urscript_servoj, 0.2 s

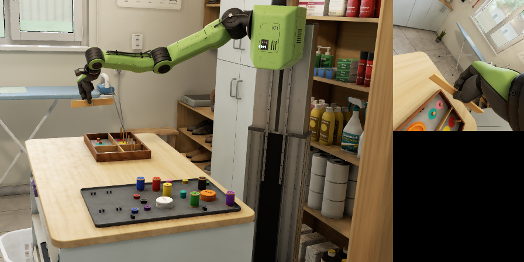R joints 31 52 55 -102 74, 372 -683 202, -24 3 -97, -39 -92 7, 1, tips 15 37 125, 23 53 125, 6 54 125, -11 44 55. Torso joints 867. Base. Camera 1916 623 574, -86 -44 -24, -47 88 5
servoj([0.5362, 0.9107, 0.9581, -1.7883, 1.2941])
rq_move(253)
set_thumb([0.015, 0.037, 0.125])
set_index([0.023, 0.053, 0.125])
set_middle([0.006, 0.054, 0.125])
set_ring([-0.011, 0.044, 0.055])
set_torso([0.867])
set_base([0.000, 0.000, 0.0000])

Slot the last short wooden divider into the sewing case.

servoj([0.4696, 0.8483, 0.9459, -1.8747, 1.4918])
rq_move(255)
set_thumb([0.017, 0.047, 0.122])
set_index([0.022, 0.046, 0.123])
set_middle([0.006, 0.050, 0.123])
set_base([0.000, 0.000, -0.0006])
